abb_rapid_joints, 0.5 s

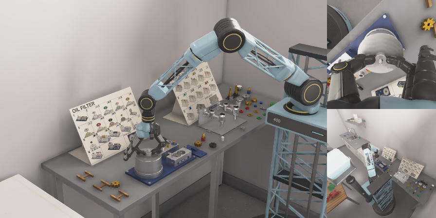R joints 27 50 -20 91 23 42 -18, 626 -474 109, 1 0 -100, 78 -63 1, 25, tips 0 -27 158, 30 108 170, 0 21 160, -30 102 174. Torso joints 610. Base. Camera 2008 852 1209, -68 -61 -41, -67 74 1
MoveAbsJ [26.8,50.2,-19.5,91.0,23.1,42.2,-17.9], vmax, fine, tool0;
g_MoveTo 24.7;
Set_thumb [0.0,-27.0,157.6];
Set_index [30.3,108.0,170.3];
Set_middle [0.0,20.9,159.9];
Set_ring [-30.3,102.2,173.8];
Set_torso [609.8];
Set_base [0.0,0.0,0.0];

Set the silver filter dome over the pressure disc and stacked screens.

MoveAbsJ [26.7,50.3,-19.6,91.0,22.9,42.2,-17.9], vmax, fine, tool0;
g_MoveTo 25.9;
Set_thumb [0.0,-28.0,157.6];
Set_index [30.3,108.2,170.4];
Set_middle [0.0,21.9,160.5];
Set_ring [-30.3,103.2,173.8];
Set_base [-0.1,0.0,0.0];
